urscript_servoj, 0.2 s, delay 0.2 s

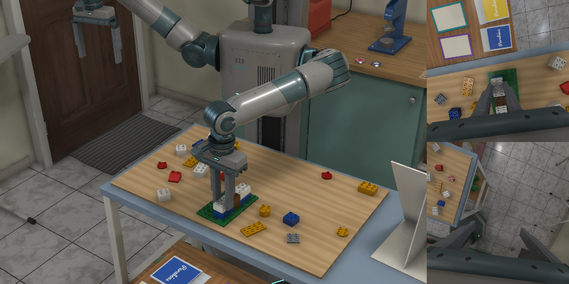R joints -5 126 31 105 -48 100 -149, 420 -432 270, 0 0 -100, 0 -100 0, 128. L joints 116 16 -121 65 -58 81 25, 736 134 56, 0 0 -100, -26 -97 0, 30. Torso joints 531. Base. Camera 1887 647 1009, -78 -36 -52, -41 91 -3
servoj([-0.0907, 2.1983, 0.5462, 1.8267, -0.8458, 1.7519, -2.6084]) # right
rq_move(0) # right
servoj([2.0165, 0.2750, -2.1147, 1.1342, -1.0052, 1.4071, 0.4315]) # left
rq_move(195) # left
set_torso([0.531])
set_base([0.000, 0.000, 0.0000])

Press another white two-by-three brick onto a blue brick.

servoj([2.0164, 0.2732, -2.1148, 1.1411, -1.0057, 1.4044, 0.4417]) # left
rq_move(218) # left
set_base([0.000, 0.000, -0.0004])
